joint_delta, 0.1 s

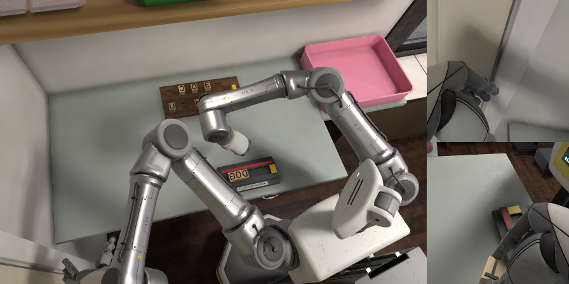R joints 122 11 -96 74 -54 102 44, 460 125 122, 42 -8 -90, -70 -66 -26, 15, tips 15 28 134, 17 71 136, 7 48 68, -11 46 60. L joints 109 42 79 125 -66 -97 -29, 268 654 236, 74 4 -67, 13 -99 8, 104, tips 9 10 133, 25 -112 135, 6 -113 135, -11 -113 131. Torso joints 603. Base. Camera 69 463 1137, 37 -24 -90, -41 -91 7

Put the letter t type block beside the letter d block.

R488499495503555501592485t501514497i501486496m500500500r500500500 Lt500500500 B500500500
